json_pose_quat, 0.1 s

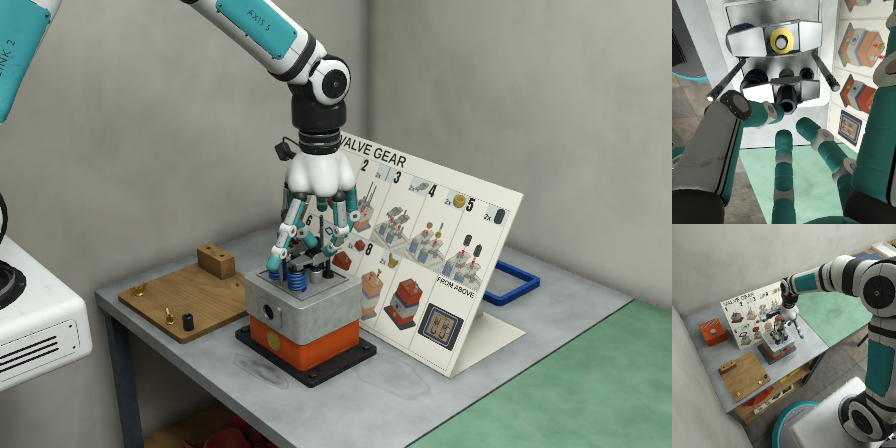R 558 -48 201, -1 0 -100, 51 -86 -1, 20, tips 0 -14 143, 109 -35 132, 12 16 147, -12 16 147, -106 -35 136. Base. Camera -159 -920 755, 59 69 -42, 75 -66 -1
{"arm": {"position": [0.558, -0.048, 0.201], "rotation": [0.001, -0.964, -0.267, 0.007], "gripper": 0.020, "thumb": [0.000, -0.014, 0.143], "index": [0.109, -0.035, 0.132], "middle": [0.012, 0.016, 0.147], "ring": [-0.012, 0.016, 0.147], "little": [-0.106, -0.035, 0.136]}, "base": [0.000, 0.000, 0.000]}

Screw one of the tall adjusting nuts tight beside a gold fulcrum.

{"arm": {"position": [0.576, -0.041, 0.202], "rotation": [0.000, -0.965, -0.263, 0.000], "gripper": 0.028, "thumb": [0.000, -0.026, 0.149], "index": [0.109, -0.035, 0.133], "middle": [0.012, 0.017, 0.147], "little": [-0.108, -0.036, 0.133]}}
